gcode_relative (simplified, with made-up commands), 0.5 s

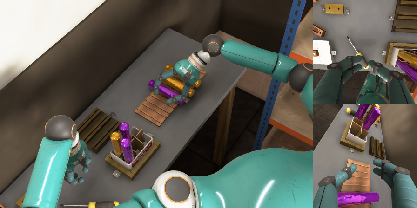R 518 159 114, -20 77 -60, 56 59 58, 38, tips 0 -28 145, 12 27 147, -12 27 147. L 277 460 158, 0 1 -100, 64 -77 -1, 13, tips 0 16 146, 12 -15 146, -12 -14 147. Base. Camera -278 298 1190, 58 -8 -81, -22 -97 -6

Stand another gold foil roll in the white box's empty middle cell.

T1 G91 G1 X66.8 Y-69.0 Z-5.1 A-25.6 B-29.1 C39.3 S37.9
T2 G91 G1 X0.0 Y0.0 Z0.0 A0.0 B0.0 C0.0 S14.3
